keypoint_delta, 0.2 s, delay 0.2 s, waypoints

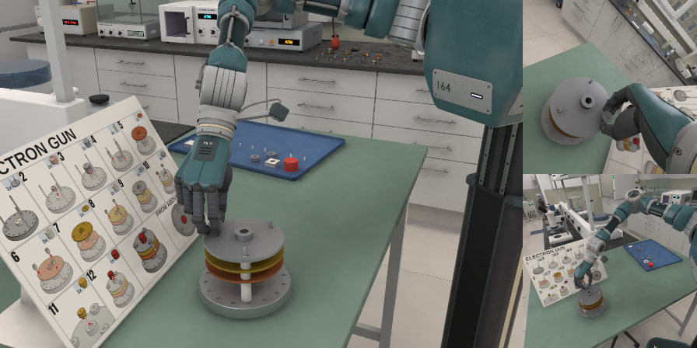R -79 405 708, 0 100 -1, -28 -1 -96, 21, tips 16 26 125, 24 62 126, 6 63 125, -10 40 66, -21 39 59. Base. Camera 523, 0 41 91, 100 1 0

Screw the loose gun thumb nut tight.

R500501499498501495501501504t500500500i500499499m500492500r500500500l501500500 B500500500
